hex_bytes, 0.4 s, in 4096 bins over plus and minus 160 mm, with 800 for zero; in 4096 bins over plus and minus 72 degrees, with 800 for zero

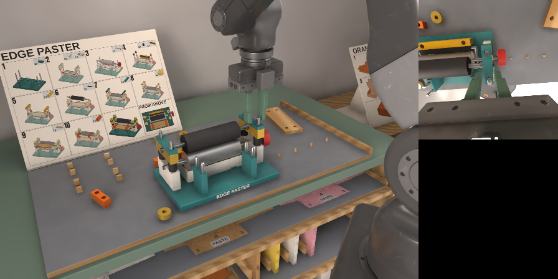R 89 359 766, 0 100 0, 88 0 47, 25. Base. Camera 1319, -2 48 88, 100 4 0

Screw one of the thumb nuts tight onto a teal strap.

A1D6966C48007FF622BC7800800800
